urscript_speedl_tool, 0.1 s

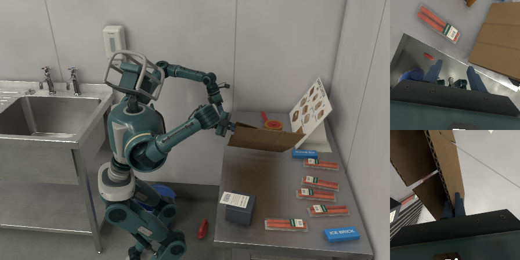R 207 908 1502, 95 20 -24, 31 -72 62, 3. L 129 1002 1831, 33 92 -22, 14 -28 -95, 60. Base. Camera 1174, -1 52 86, 100 2 0

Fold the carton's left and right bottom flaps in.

speedl(in_tool([-0.045, 0.202, -0.093, -0.48, -0.09, -1.15]), a=5) # right
rq_move(255) # right
speedl(in_tool([0.000, 0.000, 0.000, 0.00, 0.00, 0.00]), a=5) # left
rq_move(116) # left
set_base([0.000, 0.000, 0.00])
